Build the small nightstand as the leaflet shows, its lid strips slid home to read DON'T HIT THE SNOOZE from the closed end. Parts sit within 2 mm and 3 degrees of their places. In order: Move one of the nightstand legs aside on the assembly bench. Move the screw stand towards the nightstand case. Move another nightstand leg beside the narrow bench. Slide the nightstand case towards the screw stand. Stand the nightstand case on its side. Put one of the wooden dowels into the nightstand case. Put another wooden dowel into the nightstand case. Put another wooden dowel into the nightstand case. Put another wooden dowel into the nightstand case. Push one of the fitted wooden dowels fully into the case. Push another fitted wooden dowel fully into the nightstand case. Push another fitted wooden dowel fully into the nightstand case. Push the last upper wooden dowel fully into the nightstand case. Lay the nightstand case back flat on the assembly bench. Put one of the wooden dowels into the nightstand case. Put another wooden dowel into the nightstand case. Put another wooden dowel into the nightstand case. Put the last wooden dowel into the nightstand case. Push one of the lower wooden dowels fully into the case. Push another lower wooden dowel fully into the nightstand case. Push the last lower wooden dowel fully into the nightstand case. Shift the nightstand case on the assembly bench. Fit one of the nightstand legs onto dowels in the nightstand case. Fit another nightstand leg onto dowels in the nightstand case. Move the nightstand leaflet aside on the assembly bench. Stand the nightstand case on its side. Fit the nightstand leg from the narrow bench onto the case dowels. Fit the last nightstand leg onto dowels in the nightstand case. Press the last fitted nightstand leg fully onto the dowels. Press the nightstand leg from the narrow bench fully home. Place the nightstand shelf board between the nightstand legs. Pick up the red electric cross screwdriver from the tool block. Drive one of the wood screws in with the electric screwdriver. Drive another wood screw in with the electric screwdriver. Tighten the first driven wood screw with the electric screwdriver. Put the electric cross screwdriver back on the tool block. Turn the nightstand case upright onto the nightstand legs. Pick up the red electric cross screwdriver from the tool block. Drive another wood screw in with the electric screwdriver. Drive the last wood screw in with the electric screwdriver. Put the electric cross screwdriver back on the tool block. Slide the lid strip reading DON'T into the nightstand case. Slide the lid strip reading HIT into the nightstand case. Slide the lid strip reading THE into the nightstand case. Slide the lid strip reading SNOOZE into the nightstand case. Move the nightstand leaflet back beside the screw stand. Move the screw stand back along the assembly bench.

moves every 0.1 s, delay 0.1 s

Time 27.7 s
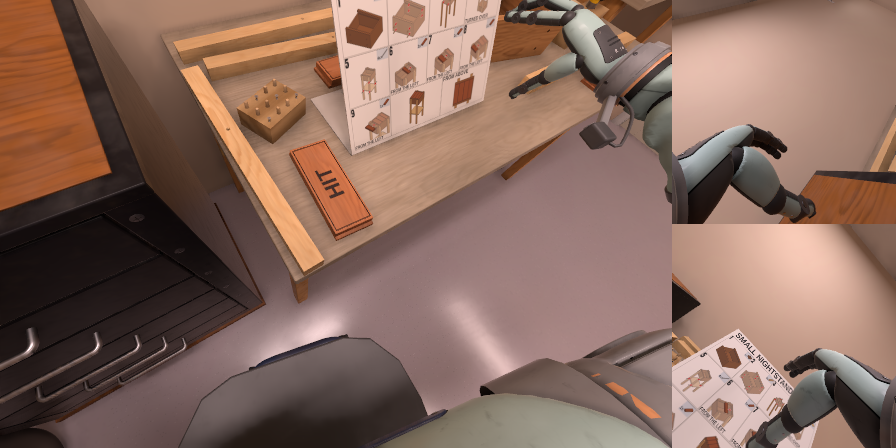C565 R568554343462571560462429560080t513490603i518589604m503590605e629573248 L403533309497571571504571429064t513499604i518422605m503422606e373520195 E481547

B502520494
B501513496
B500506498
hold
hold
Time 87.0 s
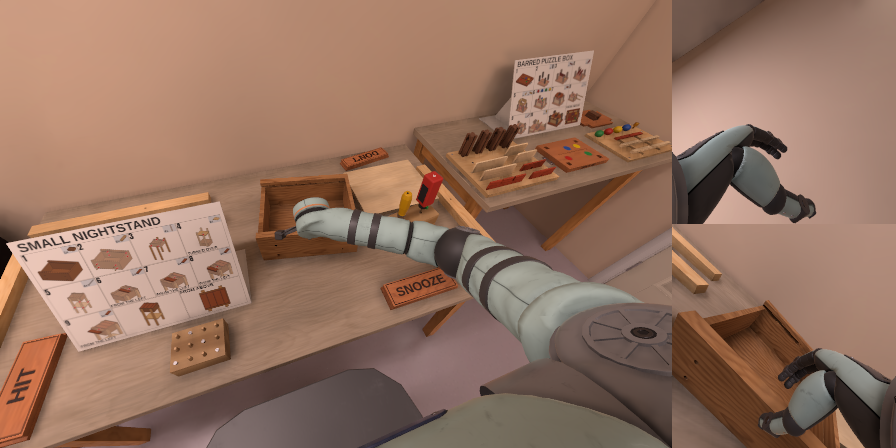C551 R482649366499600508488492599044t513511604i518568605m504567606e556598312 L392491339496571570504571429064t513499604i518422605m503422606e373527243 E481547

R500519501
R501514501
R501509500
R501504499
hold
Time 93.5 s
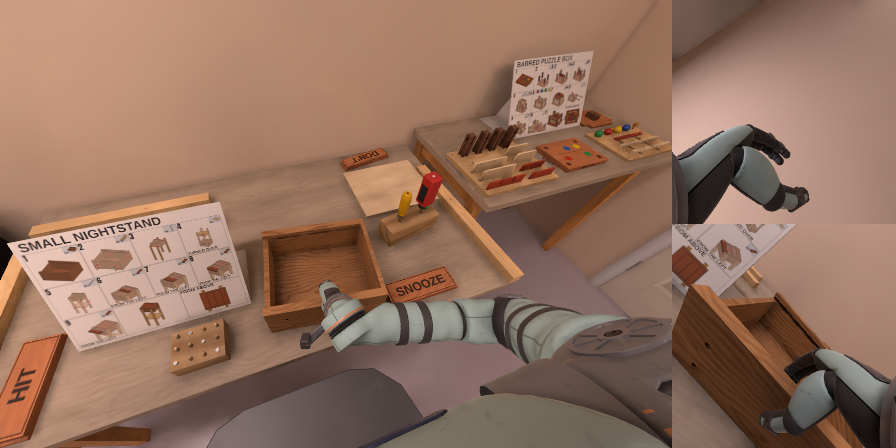C551 R496657314498600508478492597043t513512605i517567605m503567606e578614288 L392491339496571570504571429041t513488604i518434605m504433605e373528244 E481547

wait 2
R501497499 L502501499
R501491498 L505507498500502501500
R501485497 L508515498499504503500
R501478497 L512525498497506504500
R501473499500499500500e499499502 L516534497496508505500
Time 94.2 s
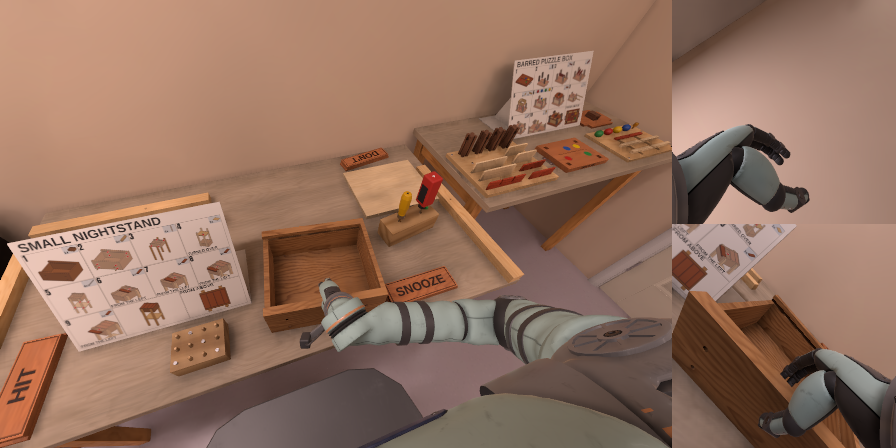C551 R496654313498600508478492597043t513511604i518567605m503567605e578614288 L393495339497571570501570429042t513488604i518434605m504433605e371530242 E481547

R500470505501496499500e499494510 L519541497496510505500
R500471512502492498500e501488518 L520546497496512506500
R500477519502488498500 L520548497495512506500
R501483523501486498500 L521548497495511506500
R503486524501485498500 L522547497495511507500
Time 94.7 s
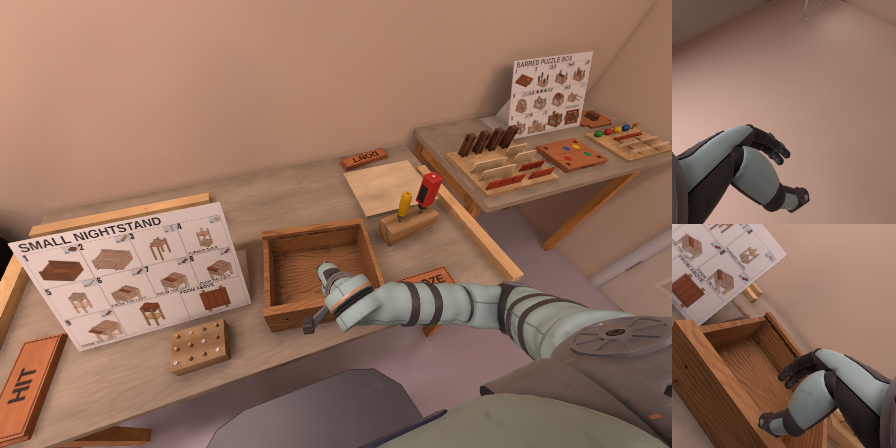C551 R496639320499600510464490593043t513511604i518567605m503567605e580606298 L404521338502577564478563425042t513488604i518434605m504433605e368541237 E481547

R505487523502485498500 L522547497495512507500
R507488523502485498500 L521547497495512506500
R508490522502485498500 L521548497495512506500
R509491521502485498500 L521547497495511506500
R511493521502485498500e517469511 L521547497495511506500
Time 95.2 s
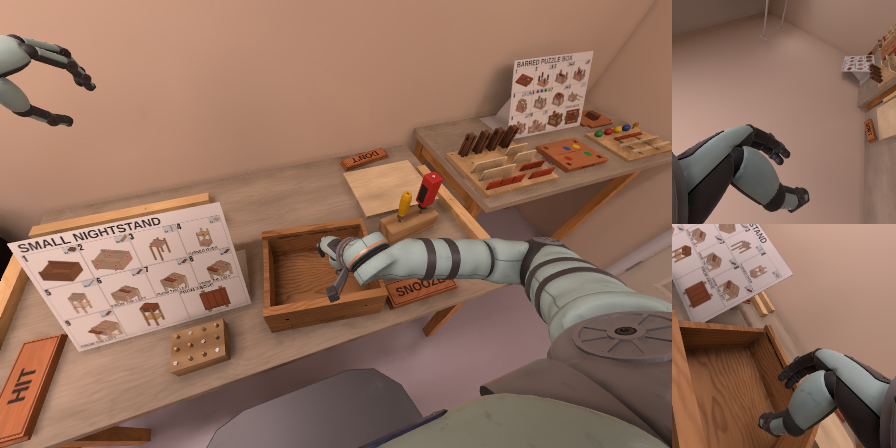C551 R499634331500599513441490580043t513511604i518567605m503567605e587593306 L414546336505582557457553427042t513488604i518434605m504433605e367550236 E481547

R512494520502485498500 L520548497496511507500
R513495518502485498500 L521548497496512507500
R514497516502484498500 L521547496495512506500
R514498515502484498500 L521547496495511506500
R515500513502485498500 L521547497495511506500
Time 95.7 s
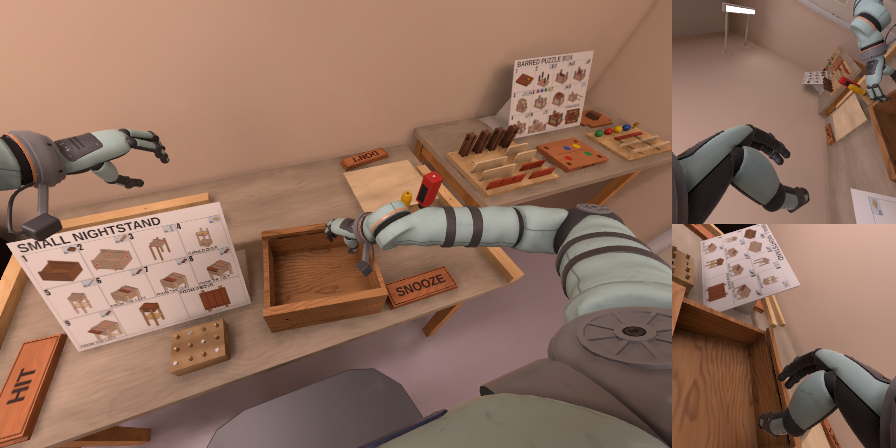C551 R505632342500599517420490559043t513511604i518567605m503567605e596578309 L425573335506587549436541435042t513488604i518434605m504433605e369561239 E481547

R515501512502485498500 L520547497495511507500
R516503510501485498500 L520548497495511507500
R516504507502485498500 L521548497496511506500
R516505505502485498500 L521547497496511506500
R516506503502485497500 L520547496496511507500
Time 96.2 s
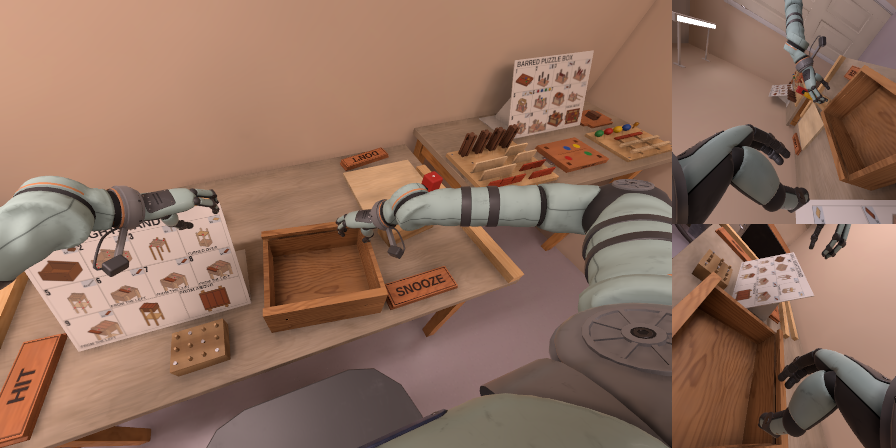C551 R513633349499598520406492533043t513511604i518567605m503567605e601567310 L436601333504591540419527448042t513488604i518434605m504433605e374573245 E481547

R516508500502485497500 L520547496496511507500
R515510497502484498500 L520547497495511507500
R515511495502484498500 L520547497495511506500
R514512493502485497500 L520547497496511506500
R512513490502485497500 L520547497496511507500
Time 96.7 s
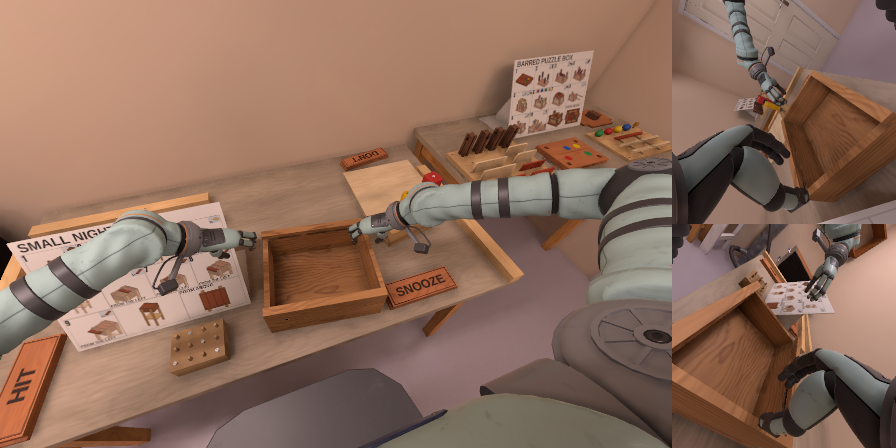C551 R522639349497597523400495505043t513511604i518567605m503567605e602559310 L447628332501595532407512465042t513488604i518434605m504433605e383584252 E481547

R511513488502486498500 L519543496496510506500
R509511487502489498500 L516535496497509505500
R506508490501492498500 L511524497498506504500
R502503494 L505511498
R499499498500499500500
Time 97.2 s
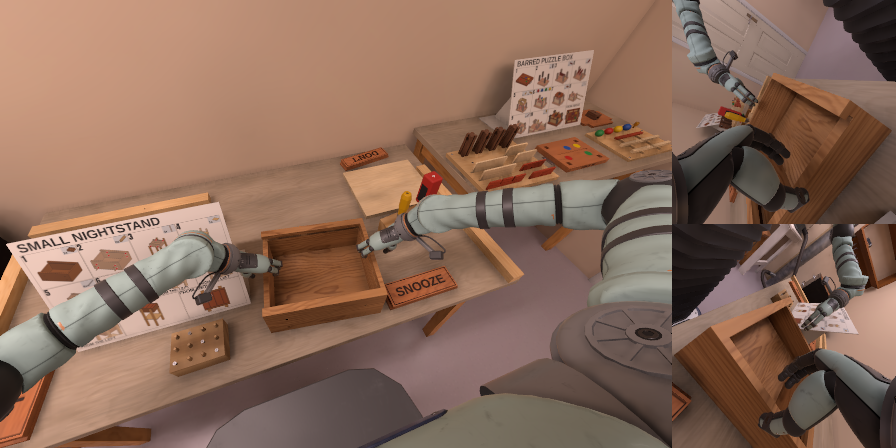C551 R527646344495597525402500482043t513511604i518567605m503567605e603563308 L456650330496597526402501481042t513488604i518434605m504433605e393592259 E481547

R499498499 L499498499500500500500
hold
hold
hold
hold
R498498498
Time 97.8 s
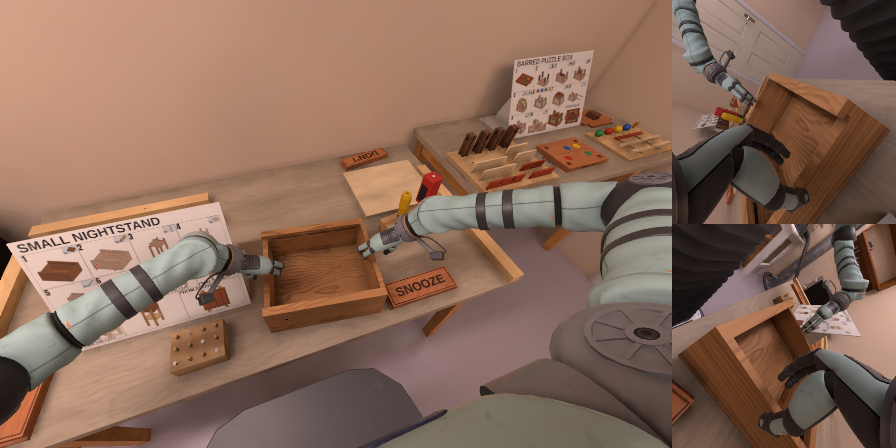C551 R527646344495597525402500481043t513511604i518567605m503567605e604563308 L457651330495597526402500482042t513488604i518434605m504433605e394593259 E481547

hold
L499499499
hold
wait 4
R498510501 L499510501
R498522503e491516504 L498522504
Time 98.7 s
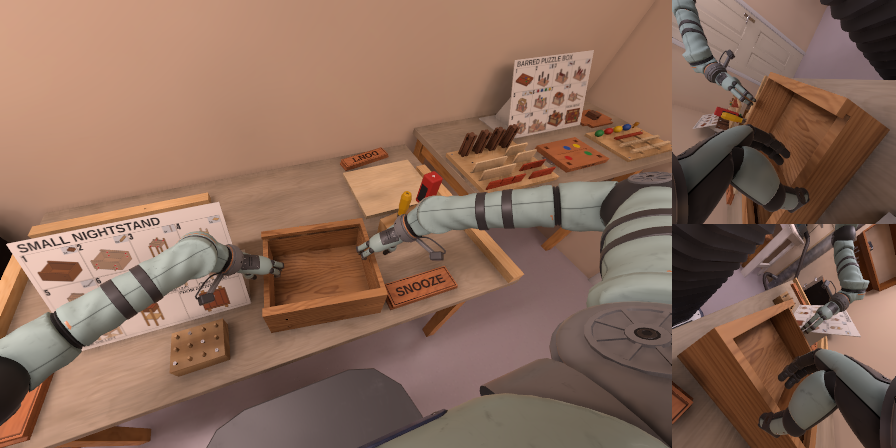C551 R527646344495597525402500481043t513511604i518567605m503567605e603563308 L456651330495597526402500482042t513488604i518434605m504433605e394593259 E481547

R498528505 L498528506
R498528507 L499528507
R498525506 L499524506
R498520504 L499520504
R499514502 L498515503
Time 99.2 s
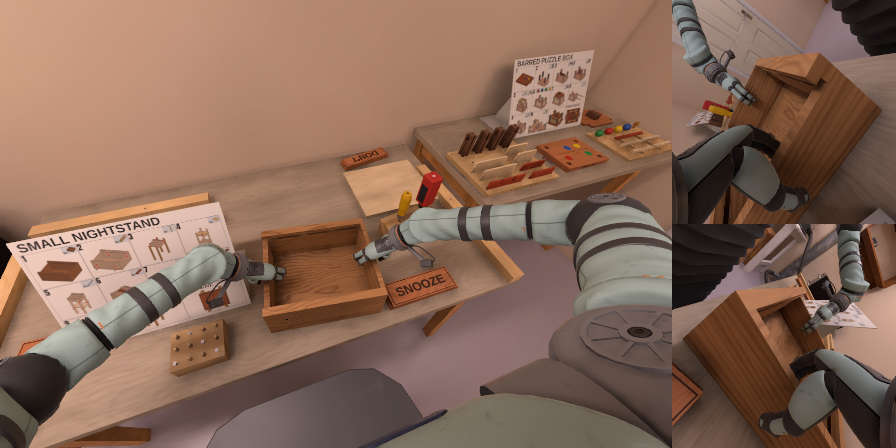C551 R526662347495597524402499481043t513511604i518567605m503567605e597576308 L456666334496597525402500482042t513488604i518434605m504433605e403600260 E481547

R499510501 L499510502
R499505501
L499500499
R500498499
hold
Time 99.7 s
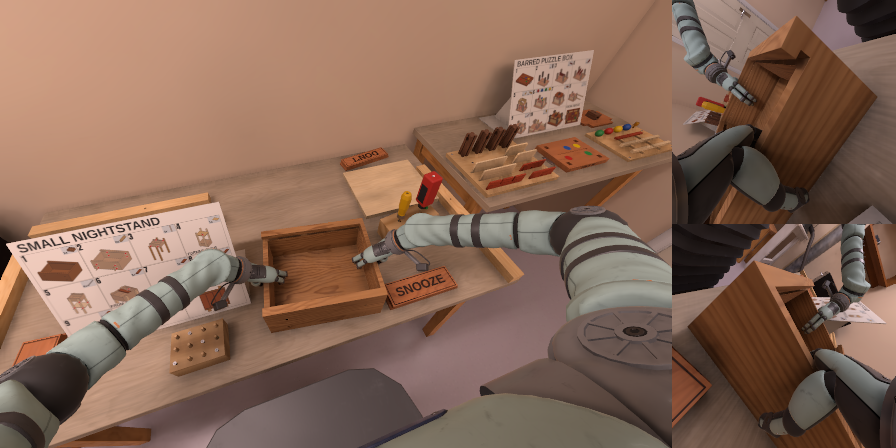C551 R526666348495597525402500481043t513511604i518567605m503567605e596580308 L455670335496597525402500482042t513488604i518434605m504433605e406601261 E481547

Rt500503500i500497500m500497500 Lt500497500i500503500m500503500
Rt500506500i500495500m500495500 Lt500495500i500505500m500505500
Ri500495500m500495500 Li500505500m500505500
Rt500505500i500495500m500495500 Lt500496500i500506500m500505500
Rt500504500i500495500m500495500 Lt500496500i500506500m500505500
